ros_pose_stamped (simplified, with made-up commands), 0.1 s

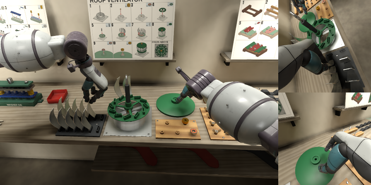R 940 -153 69, 22 49 -84, 91 -41 0, 38, tips 21 18 153, 22 98 154, 8 54 93. L 699 217 112, -15 43 -89, -54 72 44, 0, tips 21 -47 153, 25 -64 155, 9 -54 90. Base. Camera 196 -264 574, 75 36 -55, 41 -91 -3
right_pose: {position: {x: 0.9401, y: -0.1525, z: 0.0686}, orientation: {x: -0.807, y: -0.520, z: -0.236, w: 0.151}}
right_gripper: {position: 0.0380}
right_thumb: {thumb_x: 0.0213, thumb_y: 0.0179, thumb_z: 0.1530}
right_index: {index_x: 0.0215, index_y: 0.0984, index_z: 0.1544}
right_middle: {middle_x: 0.0084, middle_y: 0.0542, middle_z: 0.0929}
left_pose: {position: {x: 0.6990, y: 0.2173, z: 0.1119}, orientation: {x: 0.295, y: -0.926, z: -0.234, w: 0.009}}
left_gripper: {position: 0.0000}
left_thumb: {thumb_x: 0.0213, thumb_y: -0.0468, thumb_z: 0.1529}
left_index: {index_x: 0.0251, index_y: -0.0639, index_z: 0.1549}
left_middle: {middle_x: 0.0088, middle_y: -0.0540, middle_z: 0.0899}
base: {forward: 0.0000, left: 0.0000, turn_left: 0.000}

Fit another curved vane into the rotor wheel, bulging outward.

right_pose: {position: {x: 0.9400, y: -0.1526, z: 0.0687}, orientation: {x: -0.807, y: -0.520, z: -0.236, w: 0.151}}
right_gripper: {position: 0.0383}
right_thumb: {thumb_x: 0.0218, thumb_y: 0.0187, thumb_z: 0.1530}
right_index: {index_x: 0.0211, index_y: 0.0976, index_z: 0.1545}
right_middle: {middle_x: 0.0084, middle_y: 0.0548, middle_z: 0.0924}
left_pose: {position: {x: 0.6992, y: 0.2169, z: 0.1194}, orientation: {x: 0.295, y: -0.926, z: -0.234, w: 0.009}}
left_thumb: {thumb_x: 0.0224, thumb_y: -0.0572, thumb_z: 0.1497}
left_index: {index_x: 0.0261, index_y: -0.0547, index_z: 0.1519}
left_middle: {middle_x: 0.0088, middle_y: -0.0540, middle_z: 0.0860}
base: {forward: 0.0000, left: 0.0001, turn_left: 0.000}
